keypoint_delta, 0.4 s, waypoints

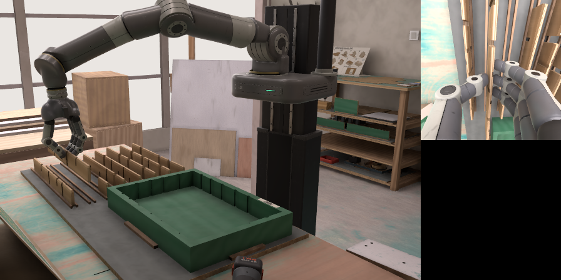R -463 380 1348, 5 100 4, 81 -7 58, 3, tips 0 -15 175, 30 11 178, 0 11 178, -30 11 178. Base. Camera 502, 0 25 97, 100 0 0

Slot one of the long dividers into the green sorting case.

R528464474505500502498500497t500525486i500486494m500486494r500486494 B500500499
